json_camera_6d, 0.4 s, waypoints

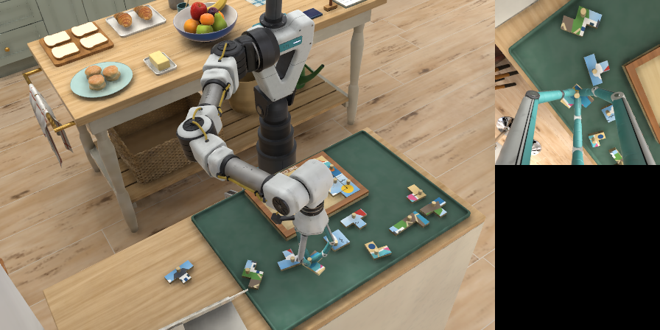R 162 245 1348, 7 73 68, 49 -62 61, 7, tips 0 -12 198, 8 5 198, -7 4 198. Base. Camera 1193, -7 -72 -69
{"arm": {"position": [0.162, 0.245, 1.348], "rotation": [-0.869, -0.290, 0.402, 0.490, -0.625, 0.608], "gripper": 0.007, "thumb": [0.000, -0.012, 0.198], "index": [0.008, 0.005, 0.198], "middle": [-0.007, 0.004, 0.198]}, "base": [0.000, 0.000, 0.000]}

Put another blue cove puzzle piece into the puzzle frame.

{"arm": {"position": [0.151, 0.187, 1.400], "rotation": [-0.963, 0.229, -0.140, -0.259, -0.653, 0.712], "gripper": 0.000, "thumb": [0.000, -0.002, 0.195], "index": [-0.005, -0.003, 0.193], "middle": [0.006, -0.003, 0.192]}, "base": [0.000, 0.000, 0.000]}
